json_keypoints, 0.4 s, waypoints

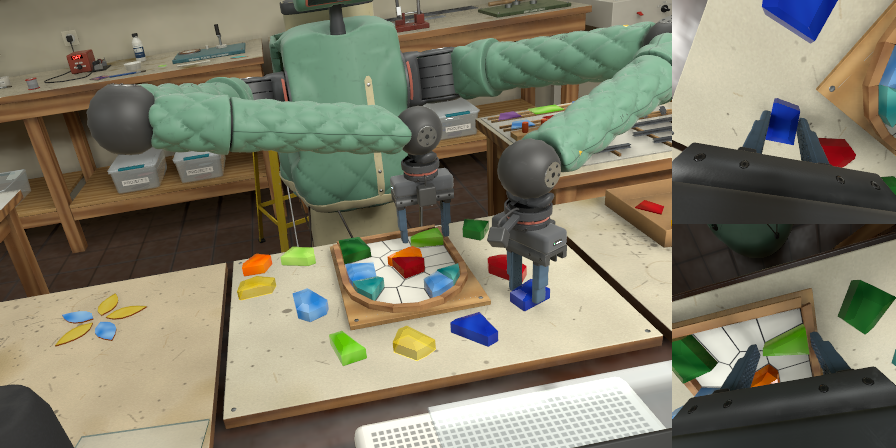R 538 70 834, 0 0 -100, 1 100 0, 71. L 772 176 825, 0 0 -100, -91 -41 0, 38. Camera 1546 -165 1371, -90 6 -43, 13 98 -13
{"right": {"points": [538.1, 70.0, 954.4, 537.4, 24.2, 834.5, 538.1, 115.2, 834.3]}, "left": {"points": [772.0, 176.3, 945.4, 745.6, 164.4, 825.4, 798.1, 187.9, 825.3]}}

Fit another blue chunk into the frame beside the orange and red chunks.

{"right": {"points": [535.5, 55.3, 986.6, 532.9, 10.3, 866.4, 538.8, 101.2, 866.8]}, "left": {"points": [759.5, 169.0, 982.0, 750.6, 164.9, 862.0, 769.3, 172.3, 862.0]}}
